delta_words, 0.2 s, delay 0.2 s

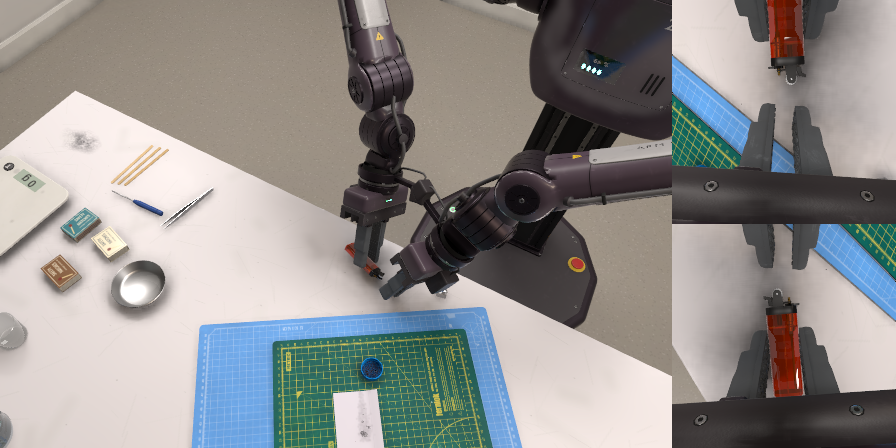R 73 740 430, -10 82 -57, -68 -47 -56, 22. L 113 741 372, -49 87 -7, 77 46 45, 13. Camera 765, 3 83 56, 100 -3 0

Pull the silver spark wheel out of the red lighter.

R close 22 L left 4 down 2 away 12 ccw 1
